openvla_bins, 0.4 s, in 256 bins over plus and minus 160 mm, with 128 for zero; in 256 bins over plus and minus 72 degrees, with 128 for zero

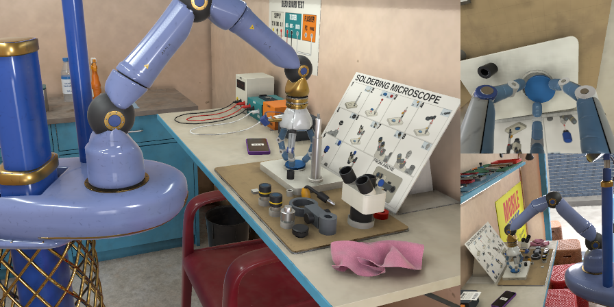R 181 14 1361, 0 95 32, 33 -30 89, 45, tips 0 -31 146, 26 15 146, -27 15 146. Base. Camera 507, -1 -95 -32

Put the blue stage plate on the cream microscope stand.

128 116 124 128 89 115 137 128 115 128 139 135 128 117 135 128 128 128 128
